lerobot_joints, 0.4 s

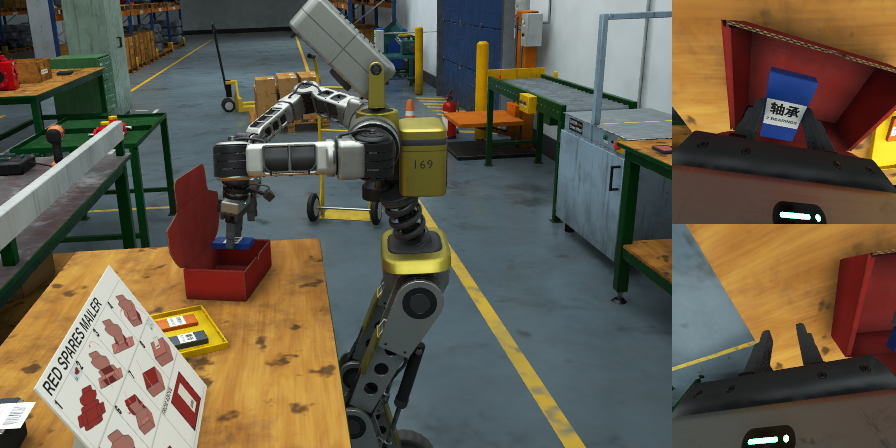R joints 103 51 -117 113 -88 72 -120, 404 -216 916, 0 0 -100, 0 100 0, 34. L joints 91 9 -104 94 82 -74 80, 423 -30 903, 14 -2 -99, 11 99 0, 52. Torso joints 424. Base. Camera 35 1721 1514, 6 -95 -31, -100 -5 -3
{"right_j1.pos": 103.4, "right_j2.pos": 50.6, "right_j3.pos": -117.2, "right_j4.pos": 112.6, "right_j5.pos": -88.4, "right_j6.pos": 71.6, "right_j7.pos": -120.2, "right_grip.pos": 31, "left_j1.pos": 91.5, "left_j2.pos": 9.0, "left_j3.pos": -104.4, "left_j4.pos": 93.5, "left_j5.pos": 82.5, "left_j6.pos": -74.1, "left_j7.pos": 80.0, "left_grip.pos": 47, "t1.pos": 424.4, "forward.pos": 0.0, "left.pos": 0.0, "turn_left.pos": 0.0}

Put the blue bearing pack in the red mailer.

{"right_j1.pos": 103.8, "right_j2.pos": 50.7, "right_j3.pos": -117.0, "right_j4.pos": 112.7, "right_j5.pos": -88.1, "right_j6.pos": 72.0, "right_j7.pos": -120.2, "right_grip.pos": 31, "left_j1.pos": 86.8, "left_j2.pos": 7.4, "left_j3.pos": -109.1, "left_j4.pos": 90.3, "left_j5.pos": 78.1, "left_j6.pos": -68.8, "left_j7.pos": 79.7, "left_grip.pos": 38, "t1.pos": 421.2, "forward.pos": 0.0, "left.pos": 0.0, "turn_left.pos": 0.0}
